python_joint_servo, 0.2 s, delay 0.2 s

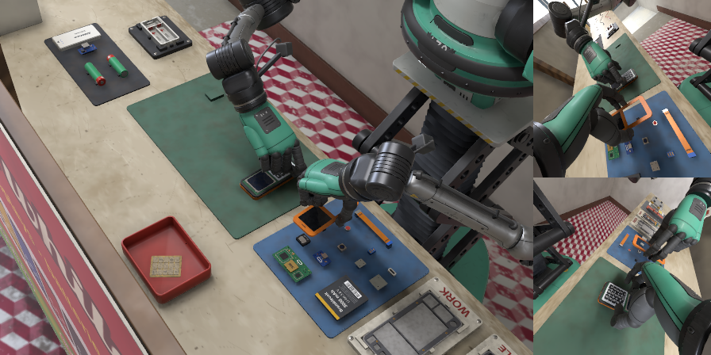R joints 47 38 -42 109 84 -87 -39, 407 -71 30, -13 -2 -99, -5 100 -2, 27, tips 16 17 107, 16 76 108, 7 43 74, -10 40 66, -21 39 59. L joints 49 43 -40 115 83 -81 -33, 426 79 69, -1 -1 -100, -8 100 -1, 45, tips 15 -16 124, 24 -76 125, 6 -76 125, -10 -43 57, -21 -41 52. Torso joints 219. Base. Camera 926 532 886, -42 -51 -75, -81 59 5
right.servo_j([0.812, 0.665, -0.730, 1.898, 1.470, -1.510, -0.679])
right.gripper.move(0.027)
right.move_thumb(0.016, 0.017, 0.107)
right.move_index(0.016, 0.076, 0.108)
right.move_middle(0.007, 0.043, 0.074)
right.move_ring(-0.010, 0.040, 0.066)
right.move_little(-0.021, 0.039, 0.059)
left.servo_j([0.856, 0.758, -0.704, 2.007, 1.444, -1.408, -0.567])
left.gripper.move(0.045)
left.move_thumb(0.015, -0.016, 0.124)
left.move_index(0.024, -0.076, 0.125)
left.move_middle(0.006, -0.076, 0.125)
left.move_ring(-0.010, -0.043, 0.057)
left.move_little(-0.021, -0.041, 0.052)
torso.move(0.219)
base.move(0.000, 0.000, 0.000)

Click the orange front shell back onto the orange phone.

right.servo_j([0.775, 0.839, -0.581, 1.903, 1.604, -1.545, -0.819])
right.gripper.move(0.028)
right.move_thumb(0.016, 0.018, 0.107)
right.move_little(-0.022, 0.039, 0.059)
left.servo_j([0.909, 0.594, -0.820, 1.959, 1.304, -1.391, -0.467])
left.gripper.move(0.031)
left.move_thumb(0.016, -0.023, 0.123)
left.move_index(0.024, -0.073, 0.125)
left.move_middle(0.006, -0.073, 0.124)
